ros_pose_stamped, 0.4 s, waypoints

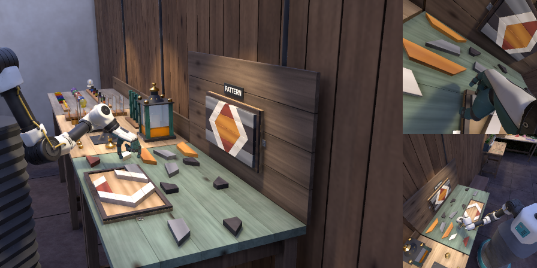R 418 -418 59, 0 -2 -100, 46 -89 2, 40, tips 15 10 124, 15 84 126, 7 44 74, -10 40 65, -22 40 58. Base. Camera -1014 -1329 622, 89 36 -27, 37 -93 -1
pose: {position: {x: 0.4184, y: -0.4177, z: 0.0591}, orientation: {x: 0.972, y: 0.235, z: -0.002, w: 0.010}}
gripper: {position: 0.0396}
thumb: {thumb_x: 0.0153, thumb_y: 0.0095, thumb_z: 0.1242}
index: {index_x: 0.0148, index_y: 0.0842, index_z: 0.1255}
middle: {middle_x: 0.0067, middle_y: 0.0440, middle_z: 0.0735}
ring: {ring_x: -0.0098, ring_y: 0.0404, ring_z: 0.0650}
little: {little_x: -0.0219, little_y: 0.0400, little_z: 0.0583}
base: {forward: 0.0000, left: 0.0000, turn_left: 0.000}

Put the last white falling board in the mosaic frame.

pose: {position: {x: 0.5190, y: -0.3347, z: 0.0541}, orientation: {x: 1.000, y: 0.005, z: 0.000, w: 0.014}}
gripper: {position: 0.0395}
thumb: {thumb_x: 0.0150, thumb_y: 0.0088, thumb_z: 0.1242}
index: {index_x: 0.0150, index_y: 0.0851, index_z: 0.1255}
middle: {middle_x: 0.0067, middle_y: 0.0440, middle_z: 0.0745}
ring: {ring_x: -0.0098, ring_y: 0.0404, ring_z: 0.0662}
little: {little_x: -0.0213, little_y: 0.0389, little_z: 0.0599}
base: {forward: 0.0000, left: -0.0001, turn_left: 0.000}
